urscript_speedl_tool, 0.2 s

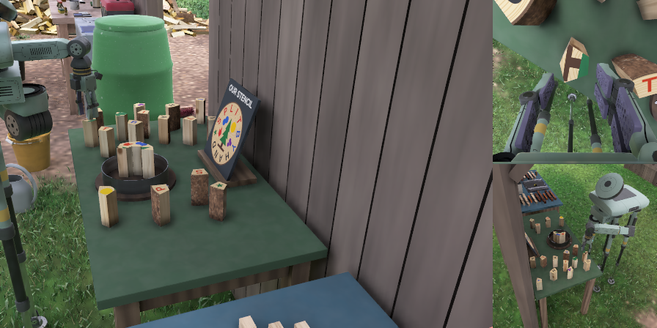R -580 630 1670, 0 100 0, 84 0 -54, 53. Base. Camera 775, 2 44 90, 100 -4 0

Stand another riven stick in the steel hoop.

speedl(in_tool([0.005, -0.002, 0.030, 0.00, 0.00, 0.00]), a=5)
rq_move(142)
set_base([0.000, 0.000, 0.00])
